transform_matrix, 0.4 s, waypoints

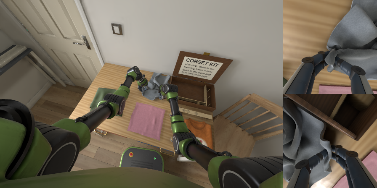R 617 -96 826, 2 1 -100, -87 -49 -2, 0, tips 0 -11 145, 12 4 147, -12 4 147. L 668 78 828, 1 -1 -100, -9 -100 1, 0, tips 0 13 144, 12 -2 145, -12 -3 147. Base. Head 8 58. Camera 105 9 1668, 52 7 -85, 14 -99 0
right matrix: 0.486 -0.874 0.019 0.617 -0.874 -0.486 0.007 -0.096 0.003 -0.020 -1.000 0.826; gripper: 0.000; thumb: 0.000 -0.011 0.145; index: 0.012 0.004 0.147; middle: -0.012 0.004 0.147
left matrix: 0.996 -0.086 0.009 0.668 -0.086 -0.996 -0.011 0.078 0.010 0.010 -1.000 0.828; gripper: 0.000; thumb: 0.000 0.013 0.144; index: 0.012 -0.002 0.145; middle: -0.012 -0.003 0.147
base: 0.000 0.000 0.000
head: 0.141 1.011

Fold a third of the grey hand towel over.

right matrix: 0.486 -0.873 0.043 0.617 -0.873 -0.487 -0.016 -0.092 0.035 -0.030 -0.999 0.865; thumb: 0.000 0.014 0.131; index: 0.012 -0.017 0.135; middle: -0.012 -0.016 0.135
left matrix: 0.997 0.001 0.073 0.666 0.002 -1.000 -0.004 0.082 0.073 0.004 -0.997 0.867; thumb: 0.000 -0.011 0.132; index: 0.012 0.014 0.136; middle: -0.012 0.019 0.136
head: 0.138 1.011
